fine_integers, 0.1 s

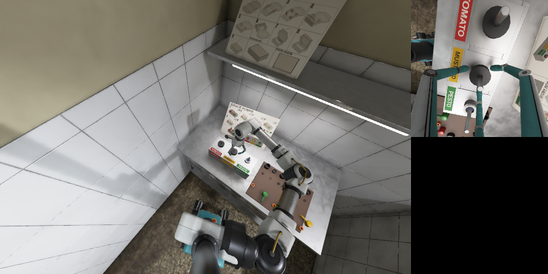R 560 -45 145, 0 0 -100, 84 -54 0, 61, tips 0 -37 199, 32 18 199, -32 18 200. Base. Camera 49 15 1095, 51 17 -85, 31 -95 0
55975,-4450,14511,27542,15086,26,6131,0,-3690,19891,3202,1846,19899,-3244,1841,19960,0,0,0

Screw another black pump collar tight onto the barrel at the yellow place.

55957,-4478,14475,23457,20903,25,6182,0,-3668,19896,3178,1857,19905,-3305,1797,19965,-3,12,-1
